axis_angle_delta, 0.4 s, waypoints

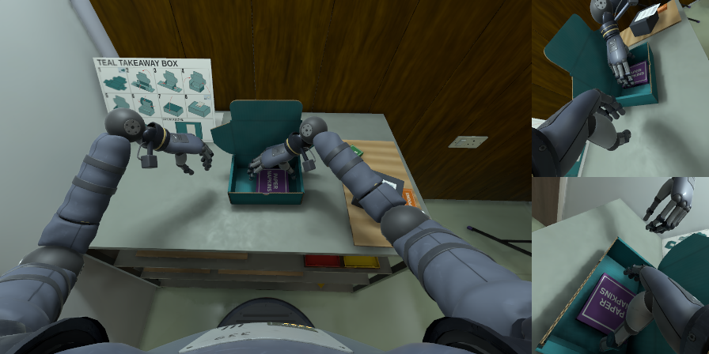R 547 -22 849, 0 0 -100, 0 100 0, 96, tips 15 -24 116, 21 117 117, 4 118 118, -13 119 115, -28 113 96. L 520 200 933, 0 0 -100, -47 88 0, 30, tips 15 -24 124, 21 -69 126, 4 -69 125, -12 -69 121, -27 -71 109. Base. Head 0 54. Camera 123 0 1437, 59 0 -81, 0 -100 0

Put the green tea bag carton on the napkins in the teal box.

right position: -0.7 -2.3 6.7; rotation: 0.00 -0.03 -1.00 4.4; thumb: 0.0 1.1 0.7; index: 0.0 -1.2 0.7; middle: 0.0 -1.3 0.7; ring: 0.0 -1.3 0.7; little: 0.0 -1.6 1.0
left position: 0.0 0.0 0.0; gripper: 3.0; thumb: 0.0 0.0 0.0; index: 0.0 -0.1 0.0; middle: 0.0 0.0 0.0; ring: 0.0 0.0 0.0; little: 0.0 0.1 0.0
